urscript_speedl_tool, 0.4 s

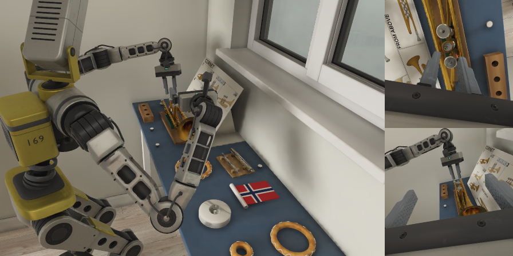R 1 415 933, -26 7 96, 97 -2 26, 110. L -85 589 1300, 13 96 -23, -97 17 15, 28. Base. Camera 763, 1 52 86, 100 -2 0

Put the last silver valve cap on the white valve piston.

speedl(in_tool([0.000, 0.000, 0.000, 0.00, 0.00, 0.00]), a=5) # right
rq_move(0) # right
speedl(in_tool([-0.057, 0.026, -0.019, 0.38, 0.09, -1.37]), a=5) # left
rq_move(191) # left
set_base([0.000, 0.000, 0.000])
